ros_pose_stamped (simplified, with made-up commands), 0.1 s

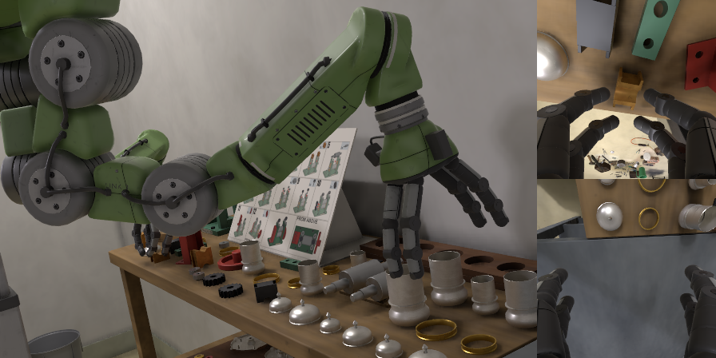R 380 -498 184, 14 -15 -98, 99 1 14, 126, tips 18 -74 147, 18 74 147, -18 74 147, -18 -74 147. L 347 498 32, -22 -6 -97, 19 -98 2, 37, tips 18 26 146, 18 -26 146, -18 -16 146, -18 17 146. Base. Camera -186 -1103 430, 48 86 -16, 85 -50 -17
right_pose: {position: {x: 0.3805, y: -0.4985, z: 0.1837}, orientation: {x: 0.703, y: 0.704, z: -0.002, w: 0.105}}
right_gripper: {position: 0.1261}
right_thumb: {thumb_x: 0.0184, thumb_y: -0.0739, thumb_z: 0.1467}
right_index: {index_x: 0.0184, index_y: 0.0737, index_z: 0.1467}
right_middle: {middle_x: -0.0184, middle_y: 0.0737, middle_z: 0.1467}
right_ring: {ring_x: -0.0184, ring_y: -0.0737, ring_z: 0.1467}
left_pose: {position: {x: 0.3467, y: 0.4984, z: 0.0316}, orientation: {x: 0.989, y: 0.094, z: -0.115, w: 0.021}}
left_gripper: {position: 0.0367}
left_thumb: {thumb_x: 0.0183, thumb_y: 0.0264, thumb_z: 0.1459}
left_index: {index_x: 0.0184, index_y: -0.0263, index_z: 0.1458}
left_middle: {middle_x: -0.0184, middle_y: -0.0159, middle_z: 0.1458}
left_ring: {ring_x: -0.0184, ring_y: 0.0168, ring_z: 0.1456}
base: {forward: 0.0000, left: 0.0000, turn_left: 0.000}

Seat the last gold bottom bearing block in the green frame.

right_pose: {position: {x: 0.3802, y: -0.4988, z: 0.1836}, orientation: {x: 0.703, y: 0.704, z: -0.001, w: 0.104}}
right_index: {index_x: 0.0184, index_y: 0.0736, index_z: 0.1467}
right_middle: {middle_x: -0.0184, middle_y: 0.0736, middle_z: 0.1467}
right_ring: {ring_x: -0.0184, ring_y: -0.0736, ring_z: 0.1467}
left_pose: {position: {x: 0.3473, y: 0.4980, z: 0.0540}, orientation: {x: 0.991, y: 0.082, z: -0.090, w: 0.047}}
left_gripper: {position: 0.0420}
left_thumb: {thumb_x: 0.0183, thumb_y: 0.0284, thumb_z: 0.1469}
left_index: {index_x: 0.0184, index_y: -0.0293, index_z: 0.1468}
left_middle: {middle_x: -0.0184, middle_y: -0.0259, middle_z: 0.1468}
left_ring: {ring_x: -0.0184, ring_y: 0.0258, ring_z: 0.1466}
base: {forward: 0.0000, left: -0.0001, turn_left: 0.000}
